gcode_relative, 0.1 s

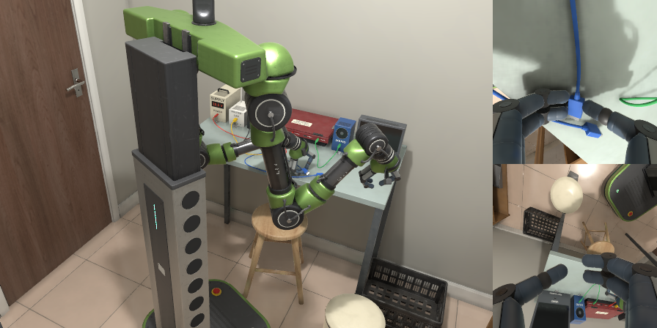R 442 -390 198, 20 24 -95, -78 63 0, 18, tips 0 -18 130, 12 17 131, -12 17 131. L 538 10 8, 24 -14 -96, 96 -12 26, 16, tips 0 18 130, 12 -15 130, -12 -15 130. Base. Camera -646 -996 1003, 55 64 -53, 77 -64 2

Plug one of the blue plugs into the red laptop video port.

T2 G91 G1 X1.4 Y0.1 Z-1.8 A0.1 B2.1 C0.0 S15.5
